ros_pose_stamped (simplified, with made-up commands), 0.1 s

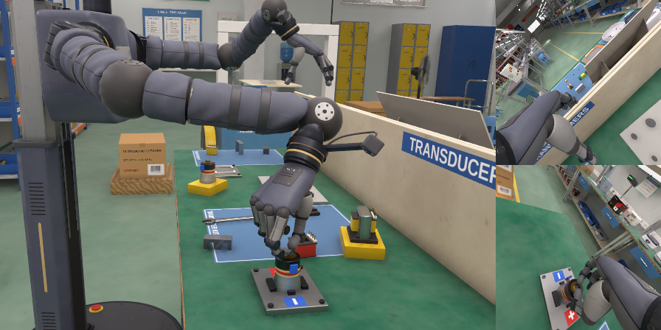R 518 -593 63, 0 -1 -100, -61 -79 0, 2, tips 17 34 106, 19 58 108, 7 45 63, -10 42 56, -22 42 51. L 616 89 284, 0 0 -100, -100 0 0, 96, tips 15 12 123, 21 -106 124, 4 -106 125, -13 -107 122, -28 -104 102. Base. Camera 464 -1218 358, -1 97 -24, 100 2 2
right_pose: {position: {x: 0.5176, y: -0.5933, z: 0.0625}, orientation: {x: 0.946, y: -0.324, z: 0.003, w: 0.003}}
right_gripper: {position: 0.0020}
right_thumb: {thumb_x: 0.0171, thumb_y: 0.0344, thumb_z: 0.1062}
right_index: {index_x: 0.0191, index_y: 0.0578, index_z: 0.1082}
right_middle: {middle_x: 0.0067, middle_y: 0.0450, middle_z: 0.0627}
right_ring: {ring_x: -0.0098, ring_y: 0.0421, ring_z: 0.0560}
right_little: {little_x: -0.0218, little_y: 0.0416, little_z: 0.0508}
left_pose: {position: {x: 0.6163, y: 0.0891, z: 0.2837}, orientation: {x: 0.707, y: -0.707, z: 0.000, w: 0.000}}
left_gripper: {position: 0.0960}
left_thumb: {thumb_x: 0.0151, thumb_y: 0.0120, thumb_z: 0.1231}
left_index: {index_x: 0.0211, index_y: -0.1057, index_z: 0.1242}
left_middle: {middle_x: 0.0040, middle_y: -0.1062, middle_z: 0.1253}
left_ring: {ring_x: -0.0125, ring_y: -0.1069, ring_z: 0.1215}
left_little: {little_x: -0.0281, little_y: -0.1044, little_z: 0.1022}
base: {forward: 0.0000, left: 0.0000, turn_left: 0.000}

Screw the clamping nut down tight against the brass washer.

right_pose: {position: {x: 0.5179, y: -0.5938, z: 0.0613}, orientation: {x: 0.948, y: -0.317, z: 0.001, w: 0.000}}
right_gripper: {position: 0.0000}
right_thumb: {thumb_x: 0.0176, thumb_y: 0.0379, thumb_z: 0.1047}
right_index: {index_x: 0.0191, index_y: 0.0543, index_z: 0.1062}
right_middle: {middle_x: 0.0067, middle_y: 0.0450, middle_z: 0.0626}
right_ring: {ring_x: -0.0099, ring_y: 0.0423, ring_z: 0.0557}
right_little: {little_x: -0.0215, little_y: 0.0417, little_z: 0.0508}
left_pose: {position: {x: 0.6165, y: 0.0887, z: 0.2835}, orientation: {x: 0.707, y: -0.707, z: -0.001, w: 0.000}}
base: {forward: -0.0001, left: 0.0000, turn_left: 0.000}
